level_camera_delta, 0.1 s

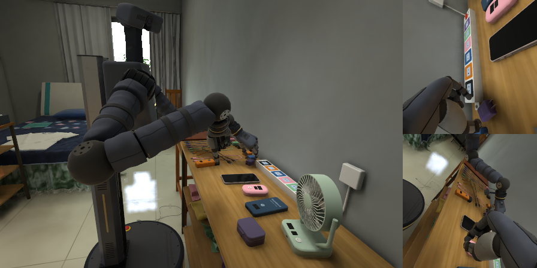R 58 265 623, 16 99 3, 1 -3 100, 0, tips 14 42 123, 17 54 126, 6 44 68, -10 41 60, -21 40 54. L 268 384 967, 35 87 35, -71 0 71, 27, tips 15 -18 125, 15 -76 125, 6 -43 74, -10 -40 66, -22 -39 60. Base. Camera 442, 1 28 96, 100 -3 0

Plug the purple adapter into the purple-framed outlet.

R500500500500500500501t500503499i501497499m500500499r500500499l500500500 L500508500500500500500t500501500m500500500r500500500l500500500 B500500500
